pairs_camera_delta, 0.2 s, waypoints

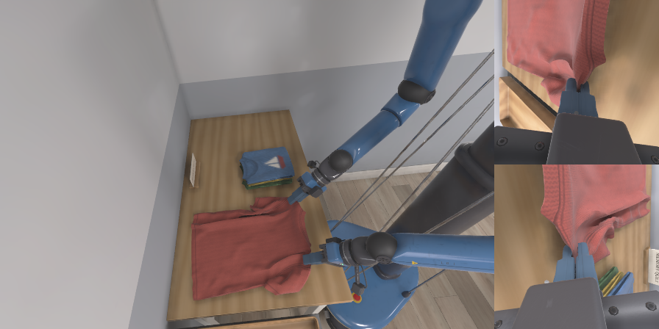R 170 135 859, -63 66 40, -74 -38 -55, 6. L 190 297 717, -67 40 63, 74 38 55, 3. Base. Camera 815, -6 -65 -76

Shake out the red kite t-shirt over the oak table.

R: position x=+23 y=+7 z=+10 rotation rx=+0.0 ry=+0.0 rz=-0.1 grip=-2 | L: position x=+23 y=+7 z=+11 rotation rx=+0.1 ry=+0.1 rz=+0.0 grip=-1 | base forward=+0 left=+0 turn_left=+0.0
